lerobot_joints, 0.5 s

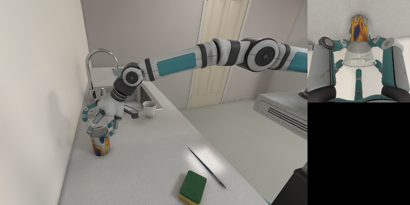R joints -78 74 32 0 39 -36, 243 878 134, 12 56 -82, -44 77 46, 87, tips 0 -51 146, 50 -16 147, 30 41 147, -30 41 147, -48 -16 147. Torso joints 801. Camera -254 794 472, 86 -24 -45, -26 -97 3
{"j1.pos": -78.2, "j2.pos": 74.0, "j3.pos": 31.9, "j4.pos": -0.2, "j5.pos": 39.1, "j6.pos": -35.9, "grip.pos": 55, "thumb_x.pos": 0.0, "thumb_y.pos": -51.4, "thumb_z.pos": 146.5, "index_x.pos": 49.7, "index_y.pos": -16.2, "index_z.pos": 146.7, "middle_x.pos": 30.2, "middle_y.pos": 41.3, "middle_z.pos": 146.7, "ring_x.pos": -30.2, "ring_y.pos": 41.4, "ring_z.pos": 146.9, "little_x.pos": -48.2, "little_y.pos": -16.3, "little_z.pos": 146.8, "t1.pos": 800.9}

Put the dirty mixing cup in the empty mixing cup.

{"j1.pos": -77.3, "j2.pos": 66.9, "j3.pos": 39.0, "j4.pos": 0.9, "j5.pos": 39.2, "j6.pos": -37.7, "grip.pos": 71, "thumb_x.pos": 0.0, "thumb_y.pos": -65.2, "thumb_z.pos": 146.5, "index_x.pos": 62.3, "index_y.pos": -20.2, "index_z.pos": 146.7, "middle_x.pos": 38.4, "middle_y.pos": 53.1, "middle_z.pos": 146.7, "ring_x.pos": -38.4, "ring_y.pos": 52.8, "ring_z.pos": 146.9, "little_x.pos": -62.0, "little_y.pos": -20.3, "little_z.pos": 146.9, "t1.pos": 801.0}
